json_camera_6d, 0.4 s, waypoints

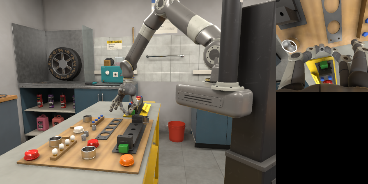R -69 115 1199, -4 99 17, -91 -10 39, 14, tips 0 -20 175, 30 99 174, 0 17 178, -30 100 175. Base. Camera 369, -1 -99 -15
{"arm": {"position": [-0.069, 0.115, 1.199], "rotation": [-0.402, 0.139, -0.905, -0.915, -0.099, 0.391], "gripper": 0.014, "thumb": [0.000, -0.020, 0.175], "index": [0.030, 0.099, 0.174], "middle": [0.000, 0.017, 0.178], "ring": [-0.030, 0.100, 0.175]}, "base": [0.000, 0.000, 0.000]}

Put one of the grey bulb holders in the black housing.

{"arm": {"position": [-0.036, 0.080, 1.093], "rotation": [-0.265, 0.142, -0.954, -0.964, -0.080, 0.255], "gripper": 0.000, "thumb": [0.000, -0.001, 0.167], "index": [0.030, 0.095, 0.176], "middle": [0.000, -0.013, 0.163], "ring": [-0.030, 0.096, 0.176]}, "base": [0.000, 0.000, 0.000]}
